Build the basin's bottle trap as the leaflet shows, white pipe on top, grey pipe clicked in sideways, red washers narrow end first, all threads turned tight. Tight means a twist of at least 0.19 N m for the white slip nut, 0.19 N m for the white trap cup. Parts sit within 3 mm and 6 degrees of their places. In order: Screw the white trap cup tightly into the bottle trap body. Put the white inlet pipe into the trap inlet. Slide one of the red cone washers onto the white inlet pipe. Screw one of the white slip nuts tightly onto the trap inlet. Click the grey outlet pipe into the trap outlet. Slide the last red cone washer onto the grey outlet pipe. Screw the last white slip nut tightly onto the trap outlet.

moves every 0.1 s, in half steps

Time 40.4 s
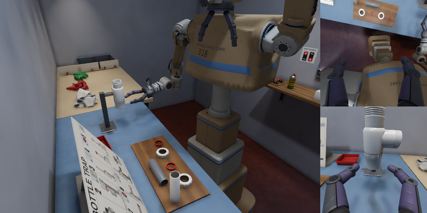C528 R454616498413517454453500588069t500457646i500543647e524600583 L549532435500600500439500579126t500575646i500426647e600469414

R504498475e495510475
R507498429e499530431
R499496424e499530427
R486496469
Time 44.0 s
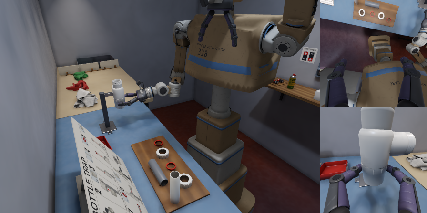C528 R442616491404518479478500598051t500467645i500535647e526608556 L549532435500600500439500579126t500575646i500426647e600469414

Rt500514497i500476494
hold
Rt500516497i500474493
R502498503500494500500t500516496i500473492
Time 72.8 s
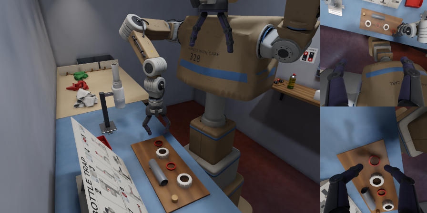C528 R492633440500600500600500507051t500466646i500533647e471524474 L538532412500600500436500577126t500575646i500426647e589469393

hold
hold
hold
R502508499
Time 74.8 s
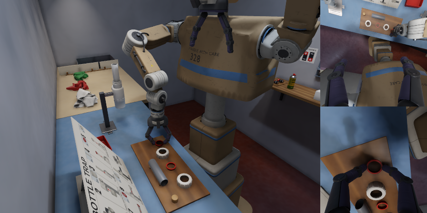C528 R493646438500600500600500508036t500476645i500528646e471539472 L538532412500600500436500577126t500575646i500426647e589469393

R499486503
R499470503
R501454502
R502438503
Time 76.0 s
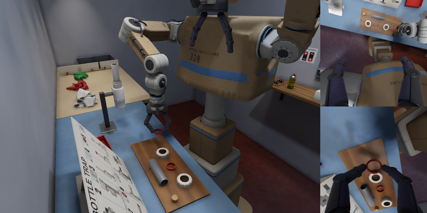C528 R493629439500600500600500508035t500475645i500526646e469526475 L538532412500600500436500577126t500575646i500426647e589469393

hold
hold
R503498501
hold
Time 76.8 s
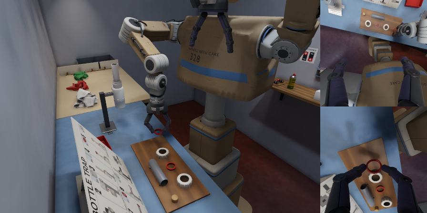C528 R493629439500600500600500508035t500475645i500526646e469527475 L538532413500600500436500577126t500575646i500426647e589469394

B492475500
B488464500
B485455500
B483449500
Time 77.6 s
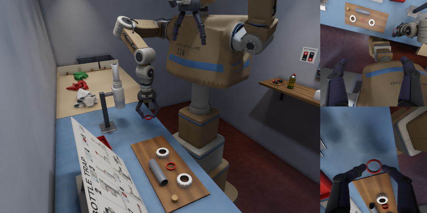C528 R480629473500600500600500508035t500475645i500526646e457527507 L524532448500600500436500577126t500575646i500426647e577469426

B494483500
hold
hold
hold
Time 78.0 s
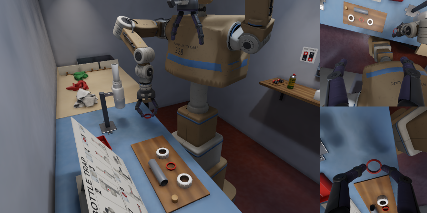C528 R479629475500600500600500508035t500475645i500526646e455527511 L524532449500600500436500577126t500575646i500426647e575470430

hold
hold
hold
hold
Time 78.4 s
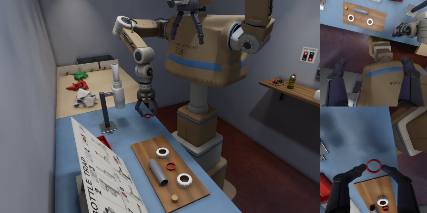C528 R479629476500600500600500508035t500475645i500526646e455527511 L524532450500600500436500577126t500575646i500426647e575469431

hold
R496474505500490500500
R488448507500478500500
R478414510500462500500
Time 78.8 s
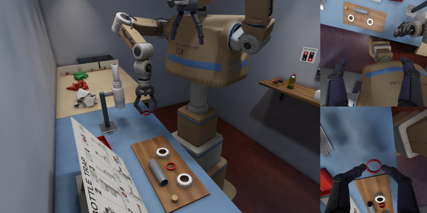C528 R477623476500600500598500518035t500475645i500526646e454523513 L524532449500600500436500577126t500575646i500426647e575469430

R471390514500450500500
R468374516500442500500
R468374516500442500500e505406553
R467372515502440499500e513408555
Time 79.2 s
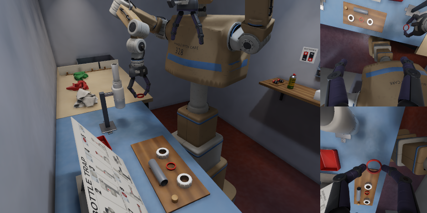C528 R470598479500600499583501555035t500475646i500526646e453504523 L524532449500600500436500577126t500575646i500426647e575469430

R469374514502442499500e519418552
R470378513502444499500e524426549
R470382515501446502500
R467386515501448502500
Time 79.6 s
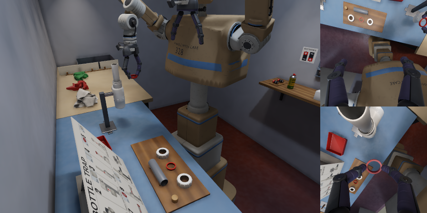C528 R464573482500600499556501583035t500475646i500526646e457488534 L524532450500600500436500577126t500575646i500426647e575469430

R465390516500450500500
R452416521502464499500
R441446525502478499500
R428470531501490502500
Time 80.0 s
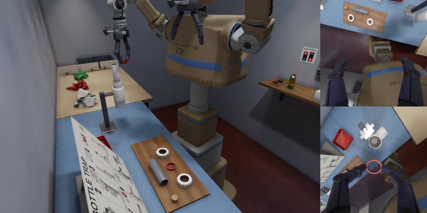C528 R453558486501600500536500593035t500475646i500526646e462480542 L524532450500600500436500577126t500575646i500426647e575469430

R428484531501496502500
R437490527
R457492518
R480494509
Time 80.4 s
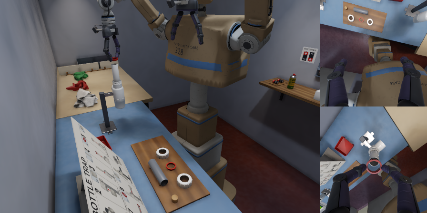C528 R441557490500600500535500594035t500475646i500526646e461480544 L523532450500600500436500577126t500575646i500426647e575469430

hold
hold
hold
hold
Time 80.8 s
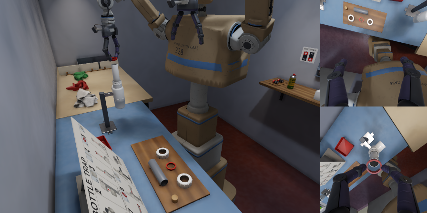C528 R441556490500600500535500594035t500475646i500526646e461480544 L524532450500600500436500577126t500575646i500426647e575469430

hold
hold
hold
hold
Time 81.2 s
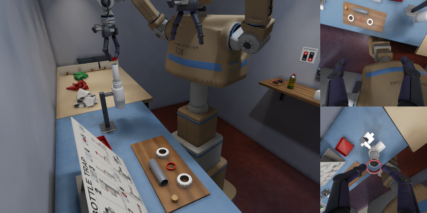C528 R441557490500600500535500594035t500475646i500526646e461480544 L524532450500600500436500577126t500575646i500426647e575469430

R504506502498500501500
R505514501
R506518503498500501500
R504518502e481516499
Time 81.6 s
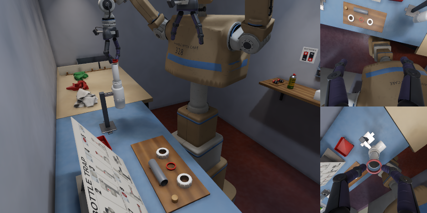C528 R442560490499600499535501594035t500475646i500526646e459481545 L524532450500600500436500577126t500575646i500426647e575469430

R504516502
R503516501
R503518501
R504524502
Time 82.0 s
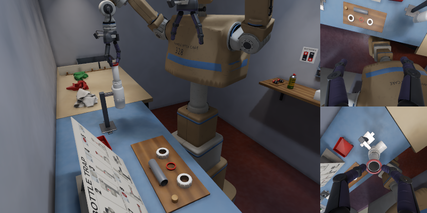C528 R442564490499600499535501594035t500475646i500526646e456483545 L524532450500600500436500577126t500575646i500426647e575469430

R504532502
R503536501
R503544501
R503548501
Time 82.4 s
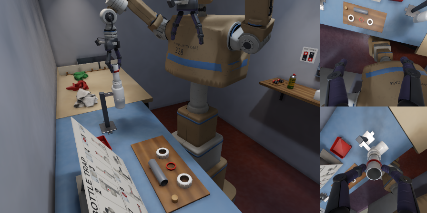C528 R442573490499600499535501594035t500475646i500526646e453487545 L524532450500600500436500577126t500575646i500426647e575469430

R504550502
R504548502
R503540501
R503530501
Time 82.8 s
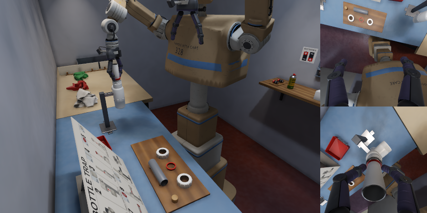C528 R442582490500600499535501594035t500475646i500526646e449492543 L524532450500600500436500577126t500575646i500426647e575469430

R503516501
R503508501
hold
hold
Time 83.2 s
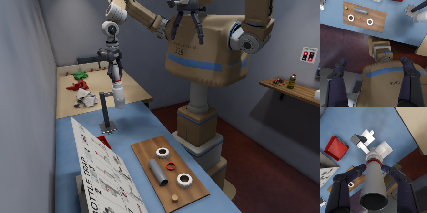C528 R442584490499600499535501594035t500475646i500526646e448494543 L524532450500600500436500577126t500575646i500426647e575469430

hold
R503500501t500504499i500494499
Rt500499500i500499500
R503500501t500498500i500502500
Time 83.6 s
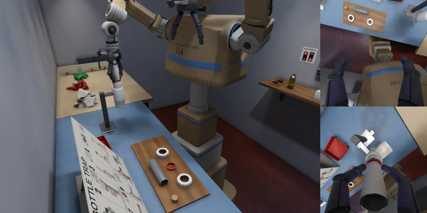C528 R442584490499600499535501594037t500473646i500527646e448494543 L524532450500600500436500577126t500575646i500426647e575469430

Rt500496500i500504500
R503492501t500489500i500511500
R507482500t500486500i500516500
R520476495i500511500
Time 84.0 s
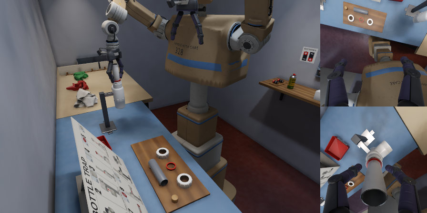C528 R442583490499600499535501594057t500463646i500537646e448493543 L523532450500600500436500577126t500575646i500426647e575469430

R541478487t500495500i500505500
R569484476500498500500
R592494467500494500500i500499500
R607504461500480500500e534494448
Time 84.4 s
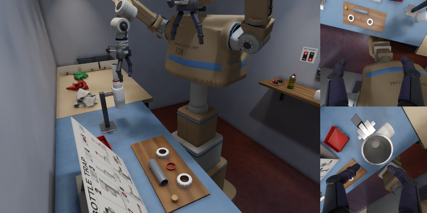C528 R454580486499600499533501594067t500458646i500542646e452491539 L524532450500600500436500577126t500575646i500426647e575469431

R612510458500468500500
R601524462500458500500
R580544470500454500500
R547576482499450498500
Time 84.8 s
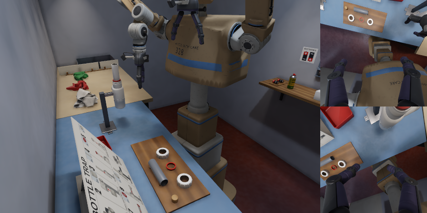C528 R476588477498600499502501600066t500458646i500541646e460492526 L524532449500600500436500577126t500575646i500426647e575469431

R521604492501448497500
R505624501500448500500
R499626503500450500500e493572456
R500624504499450498500
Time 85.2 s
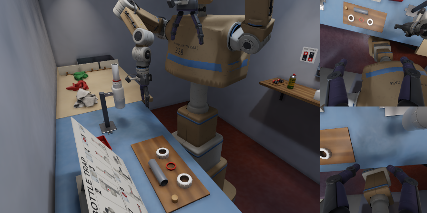C528 R477613476500600501466499594066t500458646i500541646e459505516 L524532449500600500436500577126t500575646i500426647e575469431

R499614503497452499500
R501592502498462501500e489584477
R499566503498474501500e487570489
R500536504498484501500e493542495
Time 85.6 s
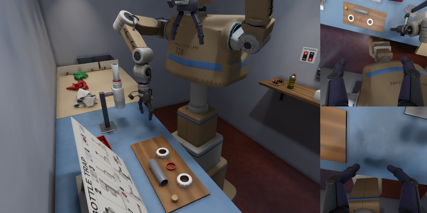C528 R477631476500600500444500583066t500458646i500541646e457521511 L524532449500600500436500577126t500575646i500426647e575469430

R500512504498494501500e497514499
Re497502502
hold
hold
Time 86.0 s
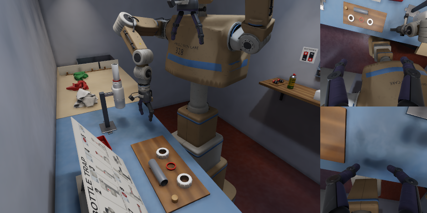C528 R477631477500600500443500582066t500458646i500541646e457523511 L524532449500600500436500577126t500575646i500426647e575469430

B502506500
B506518500
B511532500
B516543500
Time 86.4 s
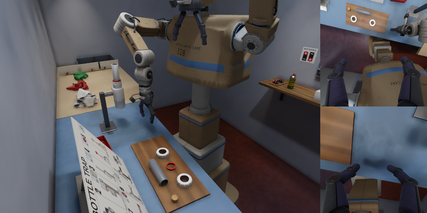C528 R480631469500600499443501582066t500458646i500541646e459523504 L526532442500600500436500577126t500575646i500426647e578469424

B519552500
B522560500
B522563500
B523563500
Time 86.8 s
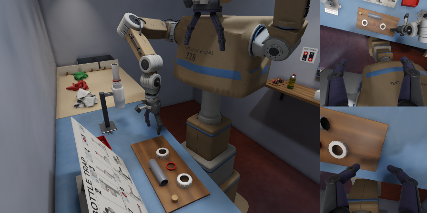C528 R489631443500600500443500582066t500458646i500541646e467523481 L535532416500600500436500577126t500575646i500426647e586469401

B521557500
B519552500
B515543500
B511532500
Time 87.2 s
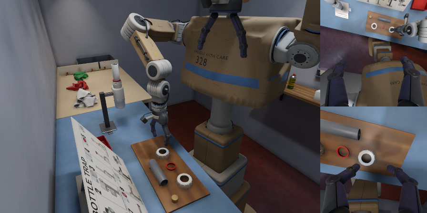C528 R496631423500600500443500582066t500458646i500541646e475523460 L543532396500600500436500577126t500575646i500426647e593469380

B507519500
hold
hold
hold
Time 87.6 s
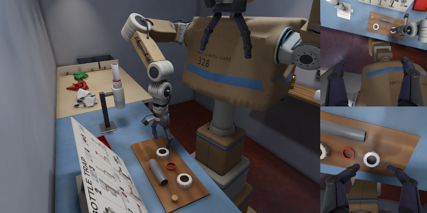C528 R497631421500600500443500582066t500458646i500541646e476523455 L543532394500600500436500577126t500575646i500426647e595469375

hold
hold
hold
hold
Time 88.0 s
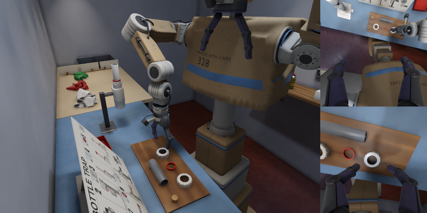C528 R497631421500600500443500582066t500458646i500541646e477523455 L544532393500600500436500577126t500575646i500426647e595469375

hold
hold
hold
hold
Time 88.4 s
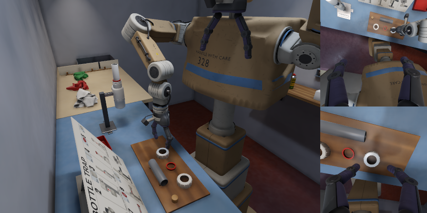C528 R497631421500600500443500582066t500458646i500541646e477523455 L544532394500600500436500577126t500575646i500426647e595469375

hold
hold
R502510499
R505522497e498530497
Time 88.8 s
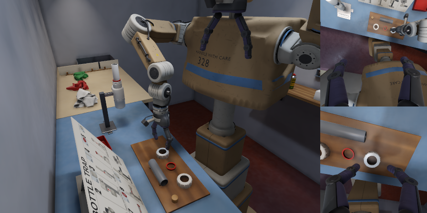C528 R497632421500600500443500582066t500458646i500541646e477523455 L544532394500600500436500577126t500575646i500426647e595469375

R507538496e497548495
R504546495e500554493
R503544498e500552493
R503538501e499548498
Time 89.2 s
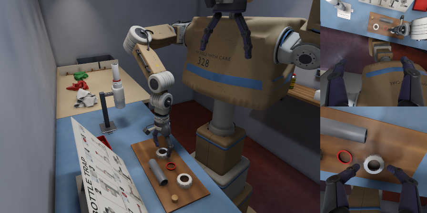C528 R498642419500600500443500582066t500458646i500541646e477533454 L544532394500600500436500577126t500575646i500426647e595469375

R501524502e498532501
R499512503t500506500i500494500
R501504502500500500500t500512500i500488500
Rt500512500i500488500
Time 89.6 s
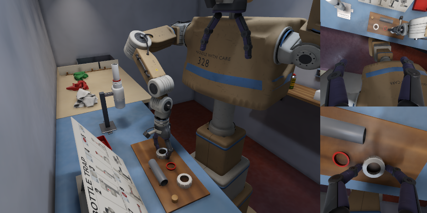C528 R497645419500600500443500582055t500464646i500536646e477538454 L544532394500600500436500577126t500575646i500426647e595469375

Rt500502500i500496500
Rt500507498i500486497
Rt500515496i500475493
Rt500520495i500471491
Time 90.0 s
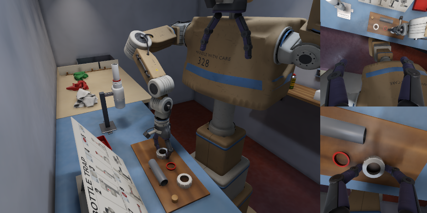C528 R498645419500600500443500582049t500467646i500532646e477538454 L544532394500600500436500577126t500575646i500426647e595469375

Rt500519495
R502498503t500522494i500470491
hold
Rt500521494
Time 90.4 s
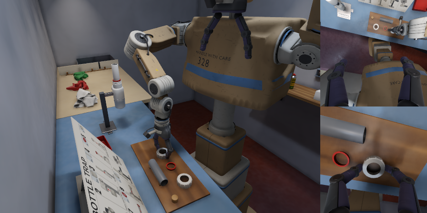C528 R498645419500600500443500582049t500467646i500533646e477538454 L544532394500600500436500577126t500575646i500426647e595469375

hold
R501490502
R501482502
R501468502
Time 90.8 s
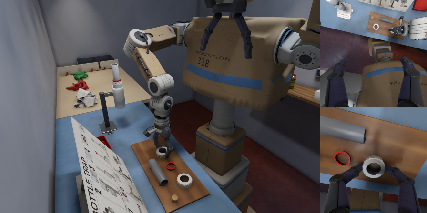C528 R498643419500600500444500583049t500467646i500533646e476537454 L544532394500600500436500577126t500575646i500426647e595469375

R501456502
R501440502
R501432502
R499442503
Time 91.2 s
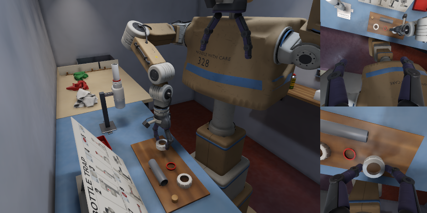C528 R498631419500600500443500582049t500467646i500533646e475529455 L544532394500600500436500577126t500575646i500426647e595469375

R501458502
R502478503
R501490502
hold
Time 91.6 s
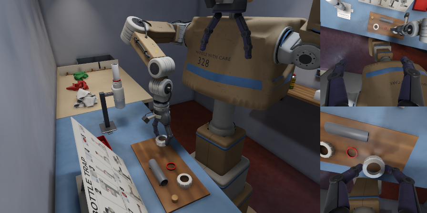C528 R498627419500600500443500582049t500467646i500533646e475525456 L544532394500600500436500577126t500575646i500426647e595469375

hold
hold
B498495500
B495485500
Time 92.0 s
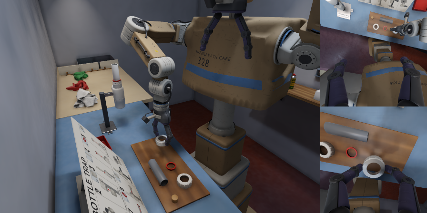C528 R497628420500600500443500583049t500467646i500533646e474525457 L543532394500600501436500577126t500575646i500426647e595469375

B490473500
B487464500
B484456500
B481449501
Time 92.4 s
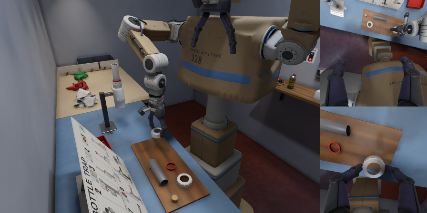C528 R491627437500600500443500583049t500467646i500533646e469525471 L537532411500600500437500577126t500575646i500426647e590469390

B480446501
B479443500
B480445500
B481449500
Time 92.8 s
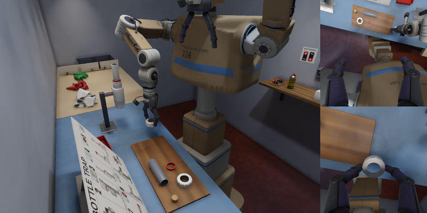C528 R484627459500600500443500582049t500467646i500533646e462525493 L530532434500600500436500577126t500575646i500426647e583469412

B483455500
B486463500
B490472500
B494484500
